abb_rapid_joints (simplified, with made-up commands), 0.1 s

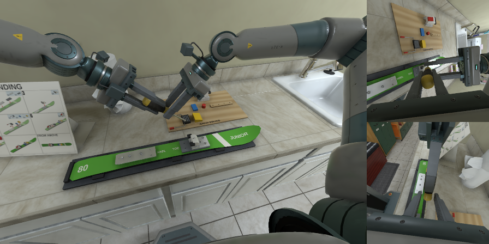R joints 113 47 -104 122 -60 45 -24, 500 -47 205, 0 66 -75, 100 0 0, 41. L joints 134 31 -131 121 -22 22 36, 499 -20 229, 1 -72 -70, 0 -70 72, 29. Torso joints 713. Base. Head -14 46. Camera 134 -19 525, 67 -16 -72, -23 -97 0
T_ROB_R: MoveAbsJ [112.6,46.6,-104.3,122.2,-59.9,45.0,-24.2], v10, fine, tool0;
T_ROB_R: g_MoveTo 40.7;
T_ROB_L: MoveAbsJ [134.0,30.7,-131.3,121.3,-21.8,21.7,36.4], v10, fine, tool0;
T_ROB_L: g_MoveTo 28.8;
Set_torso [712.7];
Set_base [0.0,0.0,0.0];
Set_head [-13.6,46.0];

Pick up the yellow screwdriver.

T_ROB_R: MoveAbsJ [112.7,46.7,-104.2,122.2,-59.9,45.1,-24.3], v10, fine, tool0;
T_ROB_R: g_MoveTo 44.2;
T_ROB_L: g_MoveTo 0.0;
Set_base [0.1,0.0,0.0];
Set_head [-13.5,45.8];
